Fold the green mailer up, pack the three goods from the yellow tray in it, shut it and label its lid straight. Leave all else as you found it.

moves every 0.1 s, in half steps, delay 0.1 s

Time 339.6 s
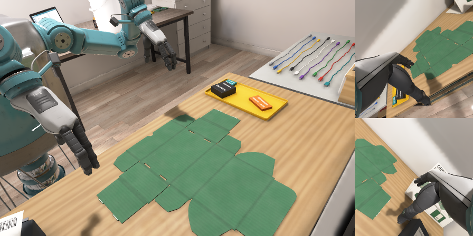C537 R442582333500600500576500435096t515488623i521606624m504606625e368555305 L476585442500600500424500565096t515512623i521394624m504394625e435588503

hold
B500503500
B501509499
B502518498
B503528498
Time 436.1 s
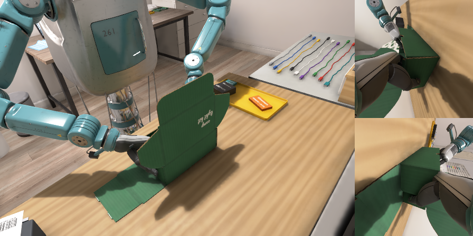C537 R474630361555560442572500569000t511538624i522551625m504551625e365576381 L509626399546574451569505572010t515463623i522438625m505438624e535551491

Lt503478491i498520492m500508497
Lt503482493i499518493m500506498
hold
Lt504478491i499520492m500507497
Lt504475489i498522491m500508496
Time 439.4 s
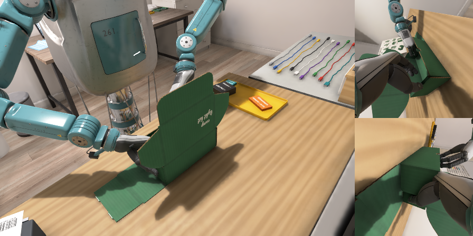C537 R474630361556560442572500569000t512538624i522551625m504551625e365575381 L499613401530591472558506581034t515479624i521432625m504429625e532528481

L493484465526482532500t500499500i500496500m500498500
L496488470520484528500t500504500i500493500m500495500e446440450
L498488474513486519500t500504500i500494500m500496500e464470469
L497492480509488515500
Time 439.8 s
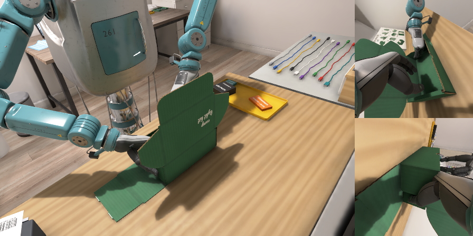C537 R474630361556560442572500569000t512538624i522551625m504551625e365575381 L497610395512599490547503588043t515482624i521424625m504423625e522517471

L499494484511490515500e512530505
L499496486511492515500e517540509
L497496488509494513500e512532507
L499498492505496508500e506518504
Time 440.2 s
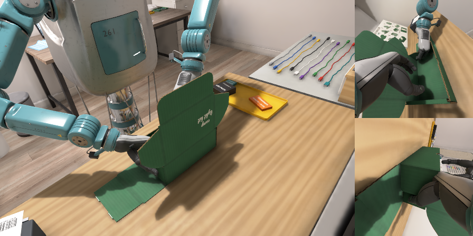C537 R474630361556560442572500569000t512538624i522551625m504551625e365575381 L496609392503600498540501591050t515485624i521421625m504420625e524523472

hold
hold
hold
R498514500496498498500t503513496i498494497m501496498 Lt500504500i500497500m500497500
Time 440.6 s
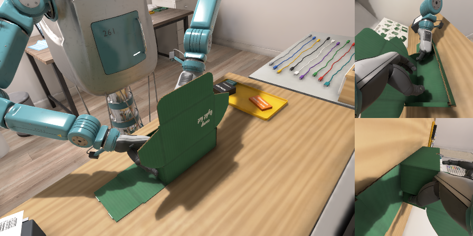C537 R474630361556560442572500569000t512538624i522551625m504551625e365575381 L495608392500600500539500592050t515485624i521421625m504420625e525524473

R498508500500500500500t501503499i500499499m500499499 Lt500508500i500493500m500493500
R498508500500500500500t500499500i500501500m500501500
R496502506t500499500i501501500m500501500 L498508498500498500500
R472478528t501498500i500502500m500502500 L498540496500490500500e493526489
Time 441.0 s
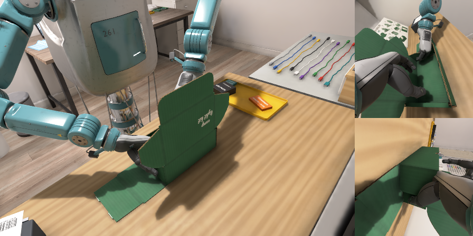C537 R474630362554562443572500569001t511536625i522552625m504552625e365575381 L495609392500600500539500592063t515492624i521414625m504414625e524524472

R448450550500502498500t501501500i501500500m500500499 L499578492500484500500e489556487
R435438543510516499500t500496500i500504500m500504500 L498596494500486500500e489584489
R436444521520532499500t501498500m500505500 L498594496e490596499
R448460494528544500500t502493500i499509501m500510501 L502572498e493582508
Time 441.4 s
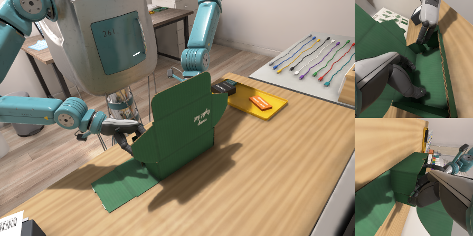C537 R461619370548566442579495561007t511534625i523556624m504556625e350576389 L495627390500600500531500595064t515493624i521414625m504414625e522540471

R458476475532550500500t503500500i499503501m500504500 L504546498e495558510
R464484465534550501500t502497500i499506501m500505500 L502532498e495544510
R467488461534550501500t502500500i499502500m500502500 L500530500e493540508
R469490460534550501500 L500520502e496524506
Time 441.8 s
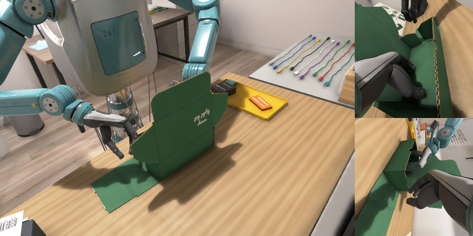C537 R452615364528580446595484526016t514531625i521562626m504562625e347581397 L495634390500600499531501595065t515494624i521414625m504415625e521550473

R471494460534552501500t501501500m501500500 L502520504
R475496458530552498500 Li501499500m500498500
R477498456528552496500t500502500 Li501498500m499498501
R479504454527554494500t500501500i500499500m500499500 Lt500498500m499497501
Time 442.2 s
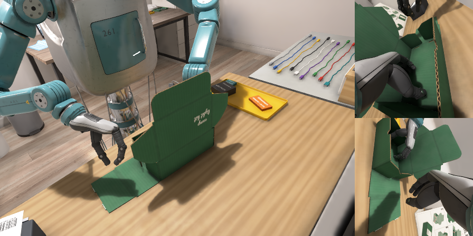C537 R446614356511591460597481484015t515532625i521562625m505562625e351587402 L495634390500600499530501595065t515494624i521414625m504414625e521551473

R483508455525556492500
R485512455521556492500 Lt500498501
R487514453519556491500 Lt500497501i501498501
R487516453519556491500 Li500498501
